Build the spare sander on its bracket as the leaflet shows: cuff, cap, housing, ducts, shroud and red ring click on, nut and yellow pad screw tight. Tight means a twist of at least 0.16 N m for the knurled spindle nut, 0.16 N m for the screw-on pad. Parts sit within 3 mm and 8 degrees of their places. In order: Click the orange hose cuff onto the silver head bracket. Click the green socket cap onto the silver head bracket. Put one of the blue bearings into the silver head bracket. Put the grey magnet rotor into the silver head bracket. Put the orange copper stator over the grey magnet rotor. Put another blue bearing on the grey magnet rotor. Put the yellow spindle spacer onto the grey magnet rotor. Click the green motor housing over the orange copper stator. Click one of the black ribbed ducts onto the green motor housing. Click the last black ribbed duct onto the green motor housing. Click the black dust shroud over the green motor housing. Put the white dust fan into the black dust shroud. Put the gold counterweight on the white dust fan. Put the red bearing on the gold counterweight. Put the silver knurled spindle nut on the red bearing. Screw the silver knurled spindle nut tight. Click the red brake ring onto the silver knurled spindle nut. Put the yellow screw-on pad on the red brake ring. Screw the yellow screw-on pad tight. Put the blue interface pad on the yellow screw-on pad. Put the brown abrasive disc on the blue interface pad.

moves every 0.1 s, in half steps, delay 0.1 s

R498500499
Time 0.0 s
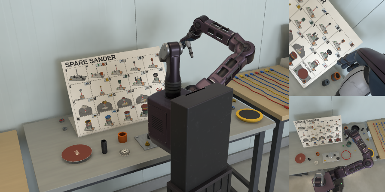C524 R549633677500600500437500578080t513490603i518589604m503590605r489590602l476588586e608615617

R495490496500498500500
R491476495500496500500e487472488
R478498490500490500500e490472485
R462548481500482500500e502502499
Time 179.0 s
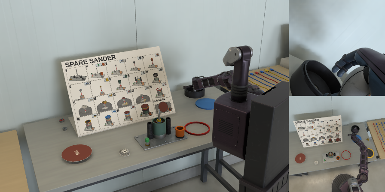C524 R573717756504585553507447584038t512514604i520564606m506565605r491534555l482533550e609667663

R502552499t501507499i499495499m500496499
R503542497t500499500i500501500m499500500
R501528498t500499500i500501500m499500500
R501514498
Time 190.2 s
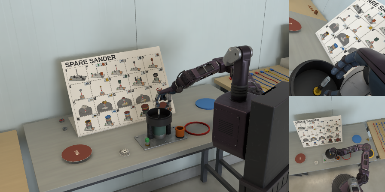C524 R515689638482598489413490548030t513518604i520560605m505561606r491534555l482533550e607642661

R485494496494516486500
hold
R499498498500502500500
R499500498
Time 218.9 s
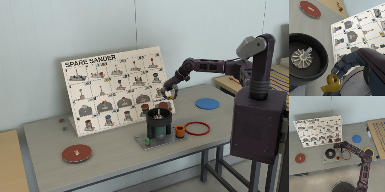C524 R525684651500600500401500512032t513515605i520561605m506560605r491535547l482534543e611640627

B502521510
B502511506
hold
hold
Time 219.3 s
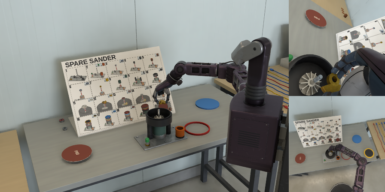C524 R516684641500600500400500509032t513515605i520561605m506560605r491535547l482534543e602640619

hold
hold
hold
hold
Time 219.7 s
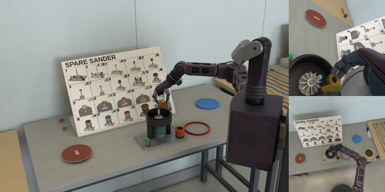C524 R516684641500600500400500509032t513515605i520561605m506560605r491535547l482534543e602640619

hold
hold
R506504502
R511510505500502500500
R512508503
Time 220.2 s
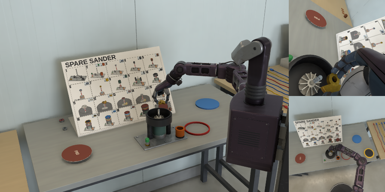C524 R516684641500600500400500508032t513515605i520561605m506560605r491535547l482534543e602640619

R506504500
hold
hold
hold
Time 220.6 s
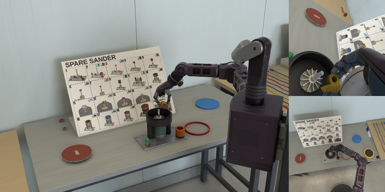C524 R517686642500600500400500509032t513515605i520561605m506560605r491535547l482534543e603641619

R498500493
R493504488502502501500
R487508480504504501500
R484512475503506503500
R485514477
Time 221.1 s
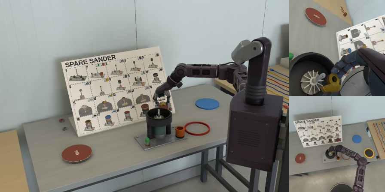C524 R516687640500600501401500511032t513515605i520561605m506560605r491535547l482534543e602641619

R492516485
R496516491
R499514496
R501510496
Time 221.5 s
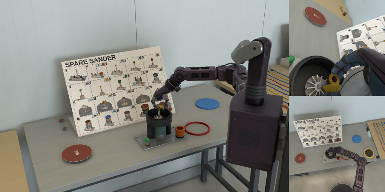C524 R514690637499600501401498512032t513515605i520561605m506560605r491535547l482534543e602642619

hold
R501502498
hold
hold
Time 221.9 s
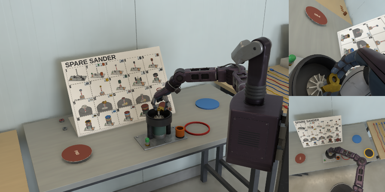C524 R514692637499600501401498512032t513515605i520561605m506560605r491535547l482534543e602642619

Rt503519496m499493498r500501499l500501499
hold
R501506496
R501520496
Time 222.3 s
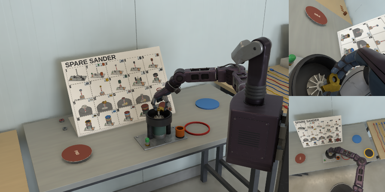C524 R514692637499600501401498512032t514516605i520561605m505560605r491536547l482535543e602642619

R501534498
R501544498
R499542498
R501528496t500518496m501493498
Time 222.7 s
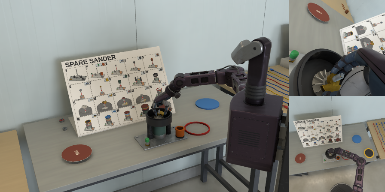C524 R514700637499600501401499512032t514516605i520561605m504560605r491536547l482535543e601644619

R501512496
hold
R501498498
hold
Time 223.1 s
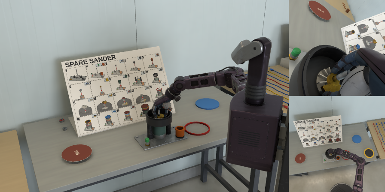C524 R514702637499600501401498512032t514516605i520561605m505560605r491536547l482535543e601646619

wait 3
Rt500509498i499495499m500496499
Rt500500499i500499500m500499500
Rt500498500i500502500m500502500
Rt500496500i500504500m500504500
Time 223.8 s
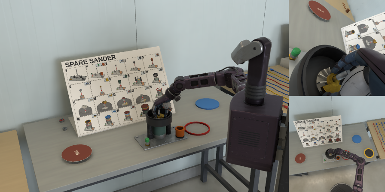C524 R514702637499600501401498512034t513514604i520562606m505561605r491536547l482535543e601646619

Rt500491501i500511500m500511500r500500501l500500501
Rt500492500m500510500r500499505l500498504
Rt500496500i500506500m500507500r500499504l500499503
Rm500502500l501498503
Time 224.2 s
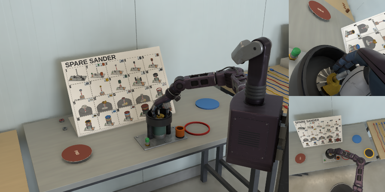C524 R514702637499600501401498512052t513506605i520572606m505571605r492535549l482534545e601646619

Rr500498503l501500504
Rr500498503
hold
Rr500500502
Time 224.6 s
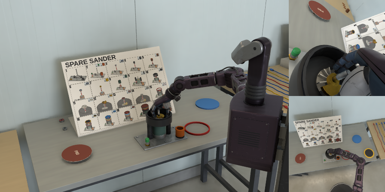C524 R514702637499600501401498512053t513507605i520572606m505572605r492533553l482533549e601646619

Rl500500501
R499494498500502500500
R495472496500504500500r500501501
R488448492496508499500
R466432487487520494500
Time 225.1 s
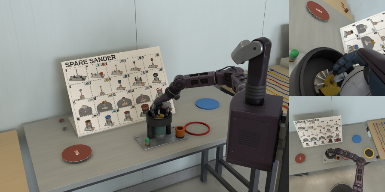C524 R513699637499600501401498514053t513507605i520572606m505572605r492533555l482533550e600645619

R441430480480534490500e434476498
R424432475474544489500e412470495
R420442474474546489500
R421456472472548488500
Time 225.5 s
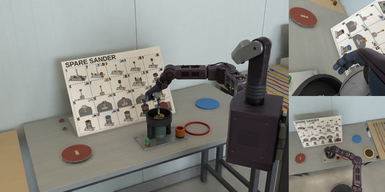C524 R502686633503599486407508537052t513507605i520572606m505572605r492534555l482533550e590641618

R419470471473550486500
R418488473471550486500
R422498474472548488500
R440506477479538492500
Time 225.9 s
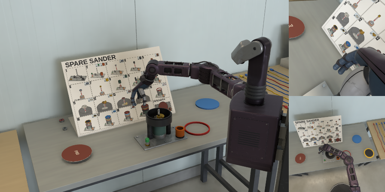C524 R487681628504594467423524559052t513507605i520572606m505572605r492534555l482533550e569637613

R461504483487526494500
R484500491
hold
hold
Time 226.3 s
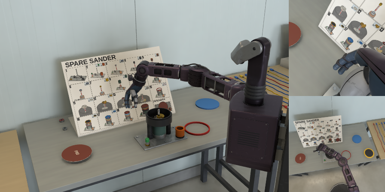C524 R478681625501590456437535570052t513507605i520572606m505572605r492534555l482533550e557637606

hold
R501500496500500500500
R501498496
R501494496
R501482498e500482500
R501472498e501468498
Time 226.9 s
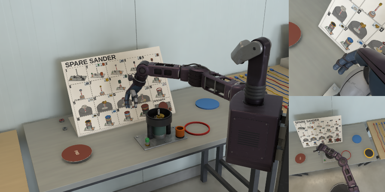C524 R478681625501590456437535570052t513507605i520572606m505572605r492534555l482533550e557637606

R501460496e500460500
R501454496e500458500
R501442498e500450500
R502440499e500448500
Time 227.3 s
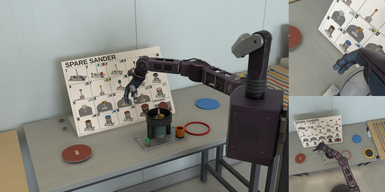C524 R478674625501590456437535570052t513507605i520572606m505572605r492534555l482533550e557630606

R503444497e502448501
R501452496e500452500
R501452496e500454500
R501450496e500454500
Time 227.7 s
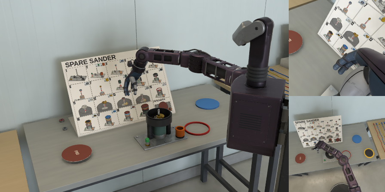C524 R478663625501590456437535570052t513507605i520572606m505572605r492534555l482533550e557619606

R501450498e500452500
R501452498e500452500
R501450496e500452500
R501448496e502450501
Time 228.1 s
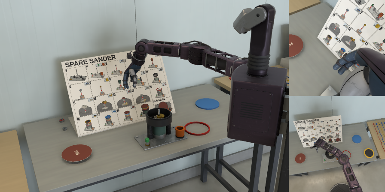C524 R478653625501590456437535570052t513507605i520572606m505572605r492534555l482533550e556610606

R503448497e502452501
R503456497e499456502
R501454496e500456500
R501452496e500454500
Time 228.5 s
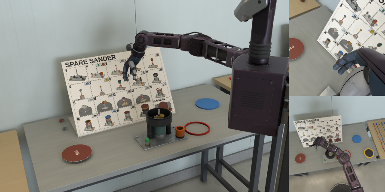C524 R478644625501590456437535570052t513507605i520572606m505572605r492534555l482533550e557600606

R501452496e500454500
R501454496e500454500
R501452496e500454500
R501456496e500456500
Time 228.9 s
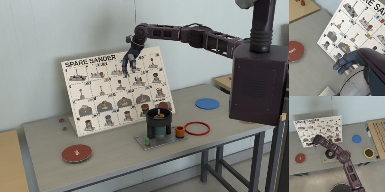C524 R478636625501590456437535570052t513507605i520572606m505572605r492534555l482533550e557591606

R503466497e499464502
R502478499e500476500
hold
hold
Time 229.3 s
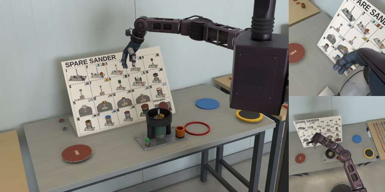C524 R478628625501590456437535570052t513507605i520572606m505572605r492534555l482533550e557583606

hold
hold
hold
B502500499
B507499497
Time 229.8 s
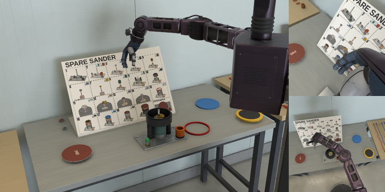C524 R478628625501590456437535570052t513507605i520572606m505572605r492534555l482533550e557583606

B515499493
B523498488
B531497484
B539496481
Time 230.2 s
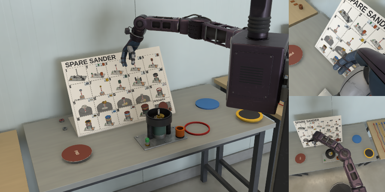C524 R477627630500590456439535571052t513507605i520572606m505572605r492534555l482533550e554583609

B545496478
B551495475
B556494473
B560494471
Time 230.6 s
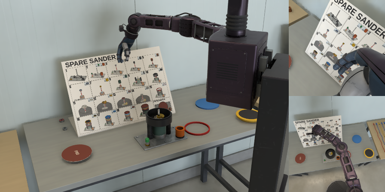C524 R469627646497590456443535574052t513507605i520572606m505572605r492534555l482533550e545583621

B563493469
B565493468
B566492468
B566493467
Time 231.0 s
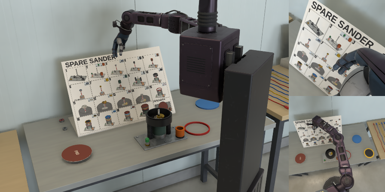C524 R460628671494590456450535579052t513507605i520572606m505572605r492534555l482533550e535583638

B563493469
B561494470
B559493471
B554494473
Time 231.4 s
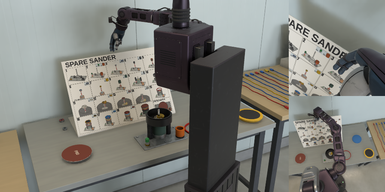C524 R454628697490590457457535583052t513507605i520572606m505572605r492534555l482533550e525583658

B549495476
B543496479
B536497483
B528498487
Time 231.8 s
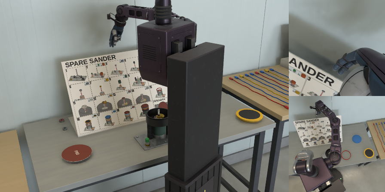C524 R451628718487590458463535586052t513507605i520572606m505572605r492534555l482533550e519583674

B520498490
B512499494
hold
hold
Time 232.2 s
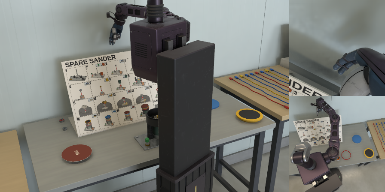C524 R449628727486590458466535587052t513507605i520572606m505572605r492534555l482533550e517583681

hold
hold
hold
R488522499t500502500i500499500m500498500
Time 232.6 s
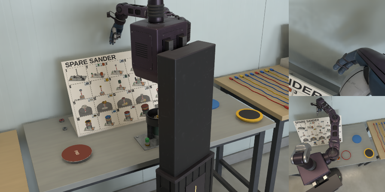C524 R450627726485590458466535587052t513507605i520572606m505572605r492534555l482533550e516583680

R481538495t500505500
R483532493t500516499i499493500m500492499r500500498l500500498
R491512493t500505500i500498500m500497500r500500501l500499500
Rt501515497i499491499m500491498r500500499l500500499
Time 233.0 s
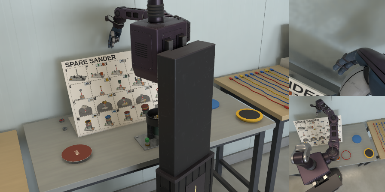C524 R447632726486590458466535587048t513509605i520571606m505570605r492534555l482533550e513586680

Rt500493500i500501499m500502500r500500501l500500501
Ri500502500
Rm500505501
hold
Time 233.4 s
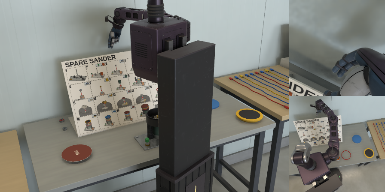C524 R447633726486590458466535587039t513515604i519567605m505566605r492534555l482533550e513586680

R501500496t500506500i500495500m500495500
R505512491t500506500i500495500m500495500
R510524486i500495500m500495500
R511534482500502500500t499500500i500499500m499500500
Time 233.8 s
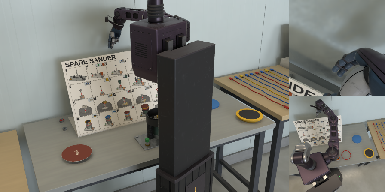C524 R447633726486590458466535587040t513513604i520566606m505566605r492534555l482533550e513586680

R512536480t500509499i500495499m500496499r500500499l501500499
R510534480t500502500i500497500m500498500r500500501l501500500
R508530479t501511498i500494499m500494499r500500499l500500499
R507522483t500498500i500501500m500501500r500500501l500500501
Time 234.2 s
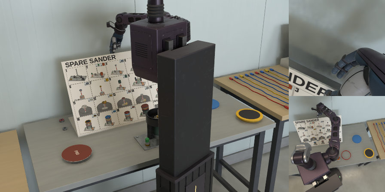C524 R449641723485590458467535588028t513520604i520561605m505561605r492534555l482533550e519590681

R504514487i500501500m500500501
R502506492t499495501
hold
hold
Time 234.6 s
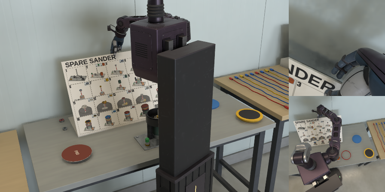C524 R450645721485590458467535588029t513519604i520561605m505561605r492534556l482533550e521592681

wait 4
R501496496
hold
hold
hold
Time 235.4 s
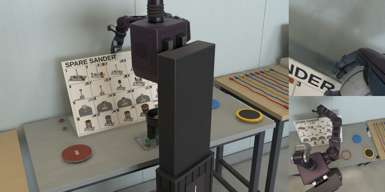C524 R450645721485590458467535588030t512518604i520561605m505560606r492534556l482533550e521591681

Rt500505500i500496500m500494499
hold
Rt500505500i500496500m500494500
Rt500504500i500496500m500495500
Rt500504500i500496500m500496500
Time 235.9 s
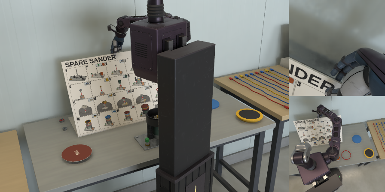C524 R450644721485590458467535588020t513523604i520557605m505554605r492534556l482533550e521591681

Ri500496500m500495500
Rt500504500i500496500m500495500
Rt500504500i500496500m500495500
Rt500504500i500495500m500495500
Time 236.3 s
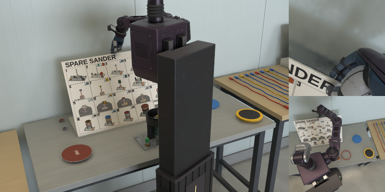C524 R450644721485590458467535588010t513527604i520552605m505548605r492534556l482533550e521591681

Rt500504500i500495500m500495500
Rt500504500i500495500m500495500
Rt500505500i500495500
Rt500499500i500495500m500500499
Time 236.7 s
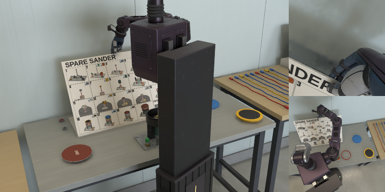C524 R450644721485590458467535588002t513531605i520546605m505544606r492534556l482533550e521591681

Rt501508497i499497498m500495497r500500499l500500499
R499500496t502521491i498492496m499489494r500500498l500500498
Rt504532483i497487493m498484491r500500497
Rt505533481i497487493m497483490l501500498
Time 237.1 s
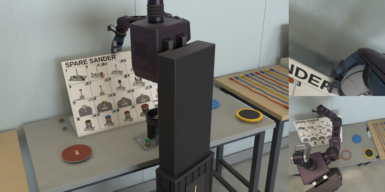C524 R450645721485590458467535587000t513532604i519543605m507543605r492534555l482533549e521591681

Ri496486493m496483489r500500498l501500498
Ri494487493r500500498
Rr500500498l500500498
Ri497486493r500500498l500500498
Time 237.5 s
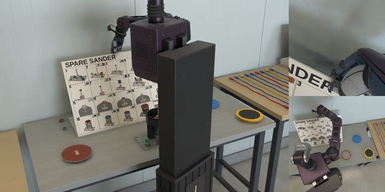C524 R450645721485590458467535587000t512534604i519543604m506543605r492534552l483533547e521591681

hold
Rm497482489r500500498l500501498
R502496492502500501500
R507490483504500501500
R513482468510500503500t505531482m497482488r500501498l500501499
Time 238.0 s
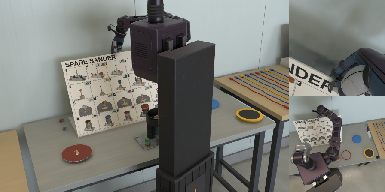C524 R450644720485590459466534588000t513534604i520544605m506543606r492534549l482534544e522591681

R523474448515500506500e571476507
R529468433518500509500
R531466426518500509500
R531470426518500509500
